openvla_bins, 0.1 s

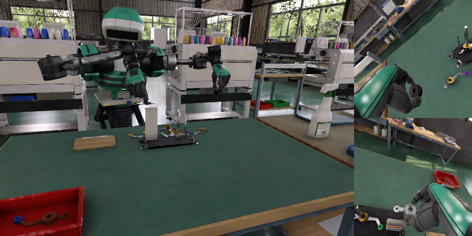R -127 -73 930, 27 90 34, 7 33 -94, 14, tips 16 26 124, 15 65 125, 7 45 63, -10 42 56, -22 41 51. L 208 -139 1162, -4 95 32, -33 -31 89, 15, tips 15 -26 124, 16 -68 125, 7 -45 63, -10 -43 56, -22 -42 51. Base. Camera 428, 3 -95 -31

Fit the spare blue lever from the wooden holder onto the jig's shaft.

145 127 134 128 128 128 0 128 128 128 128 128 128 128 128 128 128 128 128 128 128 128 128 128 128 128 128 128 0 128 128 128 128 128 128 128 128 128 128 128 128 128 128 128 128 128 128
